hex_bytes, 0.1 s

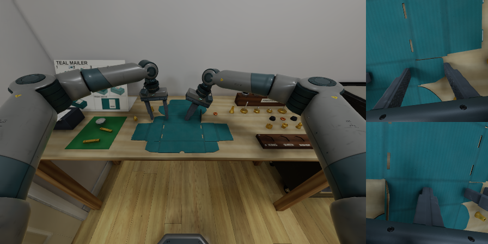R 22 436 549, -41 91 1, -91 -41 0, 0. L -133 427 548, 7 100 0, -100 7 1, 75. Base. Head 0 40. Camera 452, 0 65 76, 100 0 0

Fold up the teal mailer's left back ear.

800800800800800800FFF8008008008008008006AC800800800800800
